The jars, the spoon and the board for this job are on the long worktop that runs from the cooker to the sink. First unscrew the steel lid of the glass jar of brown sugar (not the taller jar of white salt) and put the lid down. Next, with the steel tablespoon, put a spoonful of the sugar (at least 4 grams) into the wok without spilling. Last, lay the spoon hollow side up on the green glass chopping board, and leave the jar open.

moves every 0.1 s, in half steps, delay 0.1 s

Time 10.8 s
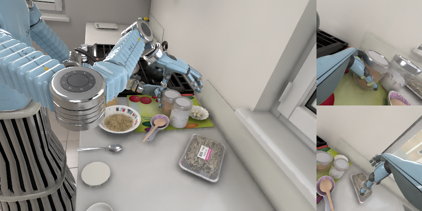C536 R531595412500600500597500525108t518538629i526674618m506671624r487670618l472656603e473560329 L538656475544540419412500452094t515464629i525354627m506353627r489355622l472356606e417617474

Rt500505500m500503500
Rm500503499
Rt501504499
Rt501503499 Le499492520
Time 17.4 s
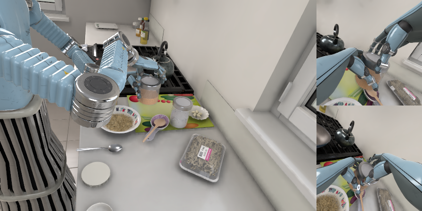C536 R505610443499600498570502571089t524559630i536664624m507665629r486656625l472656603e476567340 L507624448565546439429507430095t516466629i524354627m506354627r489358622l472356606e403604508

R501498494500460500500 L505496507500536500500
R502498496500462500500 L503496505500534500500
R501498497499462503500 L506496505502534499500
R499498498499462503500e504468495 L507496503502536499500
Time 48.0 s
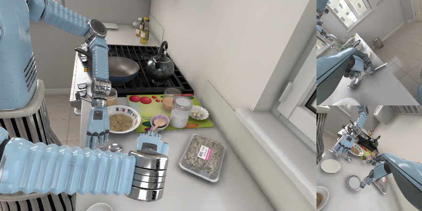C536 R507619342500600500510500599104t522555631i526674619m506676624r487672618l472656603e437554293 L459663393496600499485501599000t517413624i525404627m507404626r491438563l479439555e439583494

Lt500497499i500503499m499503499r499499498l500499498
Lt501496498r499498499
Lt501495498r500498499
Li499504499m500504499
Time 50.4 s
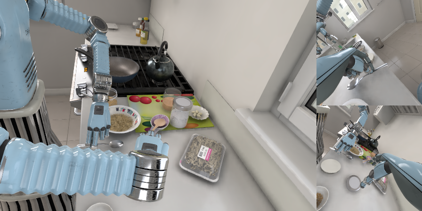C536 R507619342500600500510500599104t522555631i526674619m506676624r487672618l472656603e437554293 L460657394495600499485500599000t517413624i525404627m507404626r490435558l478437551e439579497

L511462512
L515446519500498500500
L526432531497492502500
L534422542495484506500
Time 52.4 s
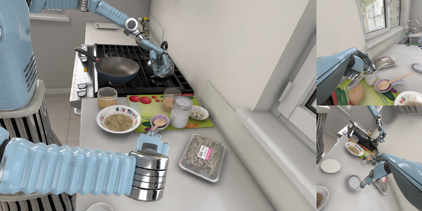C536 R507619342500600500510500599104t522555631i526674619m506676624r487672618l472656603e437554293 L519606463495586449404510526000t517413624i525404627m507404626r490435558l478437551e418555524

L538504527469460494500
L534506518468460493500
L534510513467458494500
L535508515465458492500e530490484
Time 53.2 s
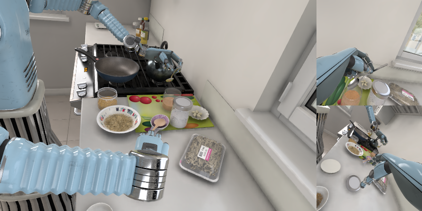C536 R507619342500600500510500599104t522555631i526674619m506676624r487672618l472656603e437554293 L538606472542549424410513459000t517413624i525404627m507404626r490435558l478437551e426558519

L530512508469464494500
L525510505475468495500
L517506503482478495500
L510504500489486498500
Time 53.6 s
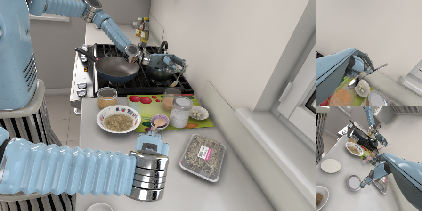C536 R507619342500600500510500599104t522555631i526674619m506676624r487672618l472656603e437554293 L545608474563531429424505435000t517413624i525404627m507404626r490435558l478437551e430565514

L503500501494492499500
hold
hold
L500500500
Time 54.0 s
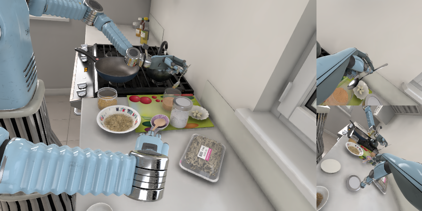C536 R507619342500600500510500599104t522555631i526674619m506676624r487672618l472656603e437554293 L546608475567528431427503431000t517413624i525404627m507404626r490435558l478437551e431566513

L500502500
L502512499500498500500
L502524499500496500500
L504540499500492500500
L506552501500488500500
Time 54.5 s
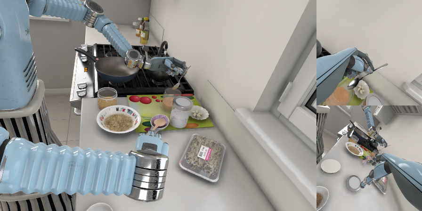C536 R507619342500600500510500599104t522555631i526674619m506676624r487672618l472656603e437554293 L547612475568528432429503430000t517413624i525404627m507404626r490435558l478437551e432570510

L504554499500488500500
L502550499501488502500e514530471
L502544499502488503500
L504540499502490503500
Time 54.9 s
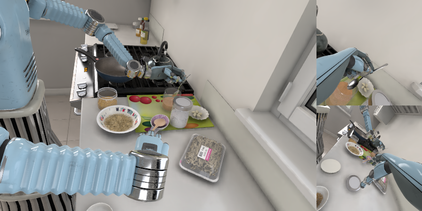C536 R507619342500600500510500599104t522555631i526674619m506676624r487672618l472656603e437554293 L548624475574529440436503423000t517413624i525404627m507404626r490435558l478437551e435577504

L504538499503492505500
L502532499506492505500
L500526500508496509500
L499520498510498510500
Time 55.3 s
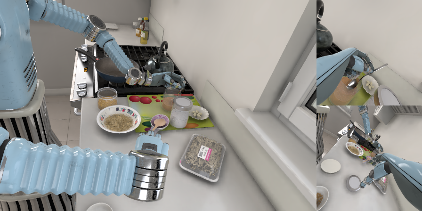C536 R507619342500600500510500599104t522555631i526674619m506676624r487672618l472656603e437554293 L549631475576533444440504420000t517413624i525404627m507404626r490435558l478437551e437581499

L500516500510500510500
L500514500508500512500
L499510503509500513500
L496508501512500514500
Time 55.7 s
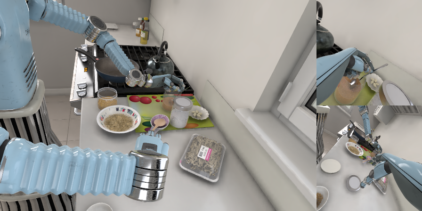C536 R507619342500600500510500599104t522555631i526674619m506676624r487672618l472656603e437554293 L549636475572545447440504420000t517413624i525404627m507404626r490435558l478437551e438579498

L494506499513500515500e481522508
L498500497513500515500e455572502
L499496498513500515500e440602483
L503492501514500513500e444608454
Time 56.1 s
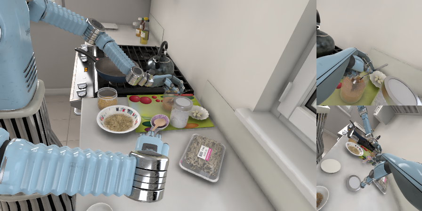C536 R507619342500600500510500599104t522555631i526674619m506676624r487672618l472656603e437554293 L548637474567557452439504421000t517413624i525404626m507404626r490435558l478437551e431592498

L505492504515500514500e457600428
L507492503516500516500e476576412
L507490495516502516500e493550412
L508484490516506513500e501534414
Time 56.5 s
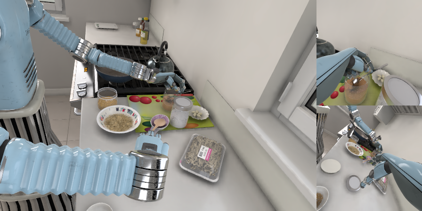C536 R507619342500600500510500599104t522555631i526674619m506676624r487672618l472656603e437554293 L549635474557571458437505422000t517413624i525404626m507404626r490435558l478437551e425608481

L508478487515510511500e506526411
L507476485512512511500e509516408
L507476485512512511500e514504415
L504480485515514511500e518494431
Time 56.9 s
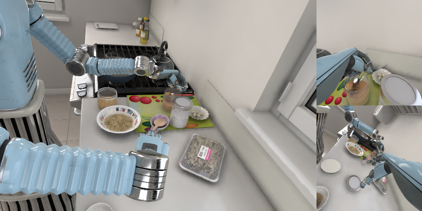C536 R507619342500600500510500599104t522555631i526674619m506676624r487672618l472656603e437554293 L550631472548578460431506428000t517413624i525404626m507404626r490435558l478437551e427611463

L506484484516514513500e519488453
L506484484516514513500e520484469
L506484484517514510500e518484480
L503488483517512510500e513486491
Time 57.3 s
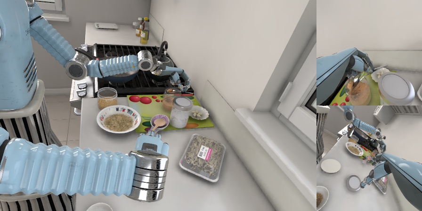C536 R507619342500600500510500599104t522555631i526674619m506676624r487672618l472656603e437554293 L551628468535587466422507438000t517413624i525404626m507404626r490435558l478437551e431608455

L501488484518512512500e513488498
L500490486518512512500e511490502
L500490486518514509500e509490503
L498492487518514509500
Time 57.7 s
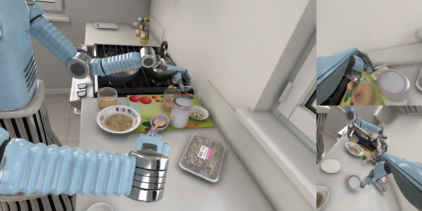C536 R507619342500600500510500599104t522555631i526674619m506676624r487672618l472656603e437554293 L551626465524594476416508447000t517413624i525404626m507404626r490435558l478437551e434606455

L498492487518512512500
L500492486518512512500
L500492486517512510500
L499496488513510508500
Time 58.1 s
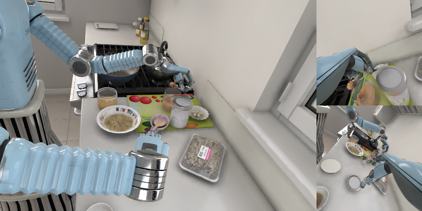C536 R507619342500600500510500599104t522555631i526674619m506676624r487672618l472656603e437554293 L550625463515598487410508456000t517413624i525404626m507404626r490435558l478437551e436603456

L500494493508506504500
hold
hold
hold
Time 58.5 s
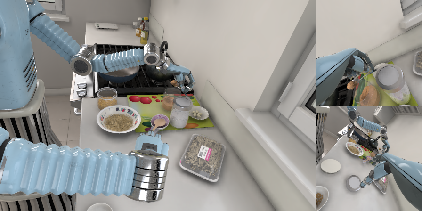C536 R507619342500600500510500599104t522555631i526674619m506676624r487672618l472656603e437554293 L550625462512599491409507459000t517413624i525404626m507404626r490435558l478437551e437602456

hold
hold
hold
hold
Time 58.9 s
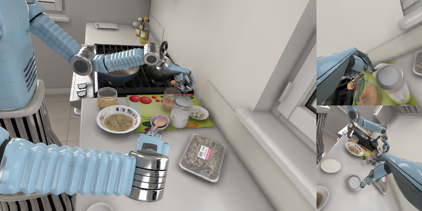C536 R507619342500600500510500599104t522555631i526674619m506676624r487672618l472656603e437554293 L550625462512599490409507459000t517413624i525404626m507404626r490435558l478437551e437602456

L495500506501498502500
L486500512501492502500e493508507
L474498523500486500500e486516515
L463498535500480500500e482518523
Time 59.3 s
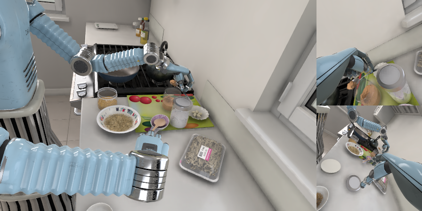C536 R507619342500600500510500599104t522555631i526674619m506676624r487672618l472656603e437554293 L547625464513599491412507454000t517413624i525404626m507404626r490435558l478437551e435604457

L452498543501472502500e479520522
L443498552501466502500e476522512
L440498554501464502500
L441498555502464503500
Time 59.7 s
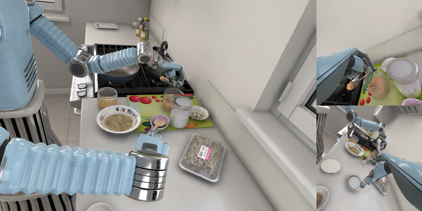C536 R507619342500600500510500600104t522555631i526674619m506676624r487672618l472656603e438554293 L538624474514599495423507437000t517413624i525404626m507404626r490435558l478437551e430609460

L439498557502464503500
L438498558502462503500
L436500559501464502500
L439500559501466502500
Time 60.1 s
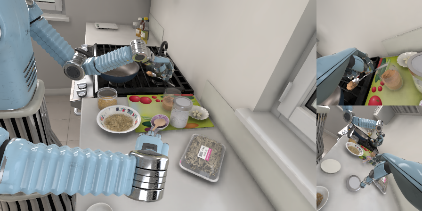C536 R507619342500600500510500599104t522555631i526674619m506676624r487672618l472656603e437554293 L524624486514599499443507418000t517413624i525404626m507404626r490435558l478437551e426613460

L440502564501470502500
L441502565501474502500
L440506568501478502500
L443506572500482500500
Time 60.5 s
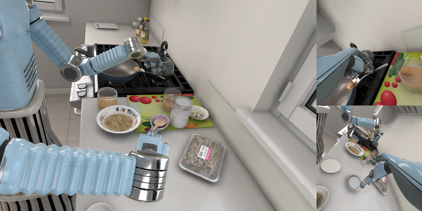C536 R507619342500600500510500599104t522555631i526674619m506676624r487672618l472656603e437554293 L511624500513599502461507408000t517413624i525404626m507404626r490435558l478437551e421616463

L443508572500484500500
L443508572500484500500
L444508570499484498500
L443506569501484497500
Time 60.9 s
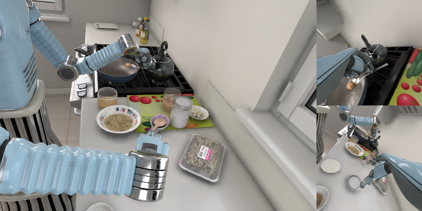C536 R507619342500600500510500599104t522555631i526674619m506676624r487672618l472656603e437554293 L497626518514599503475507404000t517413624i525404626m507404626r490435558l478437551e414619468

L445506565501486497500
L451504559499486496500
L455502548499488488500
L462502536497490482500
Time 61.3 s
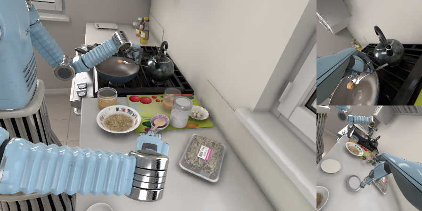C536 R507619342500600500510500599104t522555631i526674619m506676624r487672618l472656603e437554293 L488627529517598504484507402000t517413624i525404626m507404626r490435558l478437551e407622471

L471498525497492475500
L476496514497494468500e453516496
L479496508498496465500e441516509
L479496505497496463500e433514522
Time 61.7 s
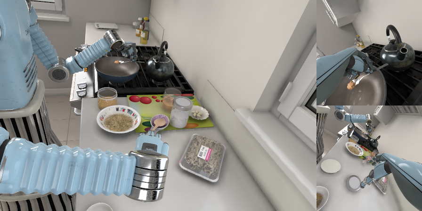C536 R507619342500600500510500599104t522555631i526674619m506676624r487672618l472656603e437554293 L482627534540591503491508401000t517413624i525404626m507404626r490435558l478437551e397625472

L479496505497496463500e428510526
L481498504497498463500e427506521
L480498502497498463500e433506502
L477500502497498463500e435506494
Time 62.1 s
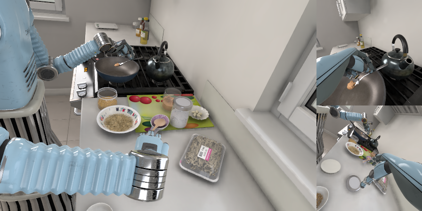C536 R507619342500600500510500599104t522555631i526674619m506676624r487672618l472656603e438554293 L479626535561579502495507400000t517413624i525404626m507404626r490435558l478437551e382627475

L475500503497498463500e433504495
L475500503497498463500e440502483
L475500503497498463500e445502480
L475502503498498462500e447500483
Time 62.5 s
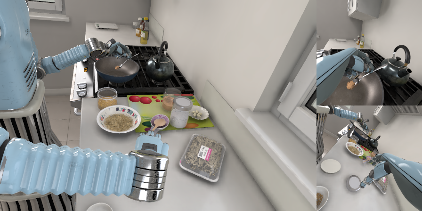C536 R507619342500600500510500599104t522555631i526674619m506676624r487672618l472656603e438554293 L474624536583556502498505400000t517413624i525404626m507404626r490435558l478437551e368627472

L475502503499498464500e453498484
L478502503498498465500e462496480
L481502501497498471500e471496483
L484502501498498477500e479498488
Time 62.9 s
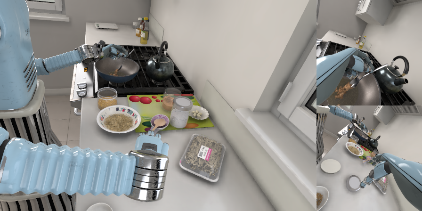C536 R507619342500600500510500599104t522555631i526674619m506676624r487672618l472656603e437554293 L470624536594535502501504400000t517413624i525404626m507404626r490435558l478437551e359627469

L488502501499498484500e487500492
L494500502498498490500e493498497
hold
L498500501
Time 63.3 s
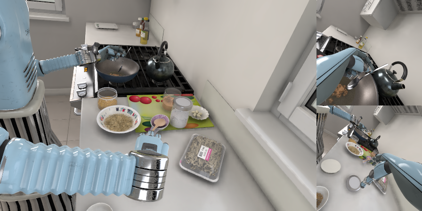C536 R507619342500600500510500599104t522555631i526674619m506676624r487672618l472656603e437554293 L469623536597525503502503400000t517413624i525404626m507404626r490435558l478437551e358626468

hold
hold
hold
L500500500
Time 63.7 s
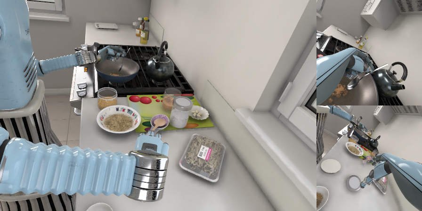C536 R507619342500600500510500599104t522555631i526674619m506676624r487672618l472656603e437554293 L468624536597525503502503400000t517413624i525404626m507404626r490435558l478437551e357626468

hold
hold
hold
hold
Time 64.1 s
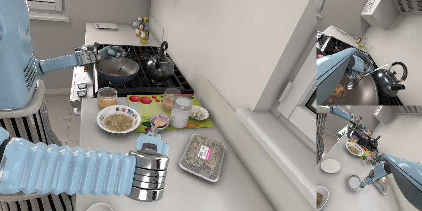C536 R507619342500600500510500599104t522555631i526674619m506676624r487672618l472656603e437554293 L468624536597525503502503400000t517413624i525404626m507404626r490435558l478437551e357626468

L506490498502502506500
L515478494502502513500
L528464491502504528500
L539454483503506539500
